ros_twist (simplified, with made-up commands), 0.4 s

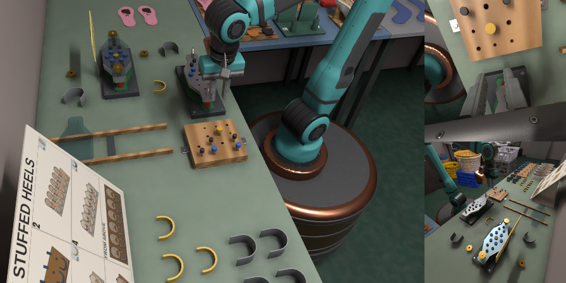R 434 114 886, 0 -1 -100, 100 6 0, 24. Camera 650 865 1512, -19 -67 -72, -98 20 7

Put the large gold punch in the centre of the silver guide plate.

twist: {linear: {x: 0.005, y: 0.083, z: -0.125}, angular: {x: 0.00, y: 0.00, z: 0.00}}
gripper: {position: 0.024}
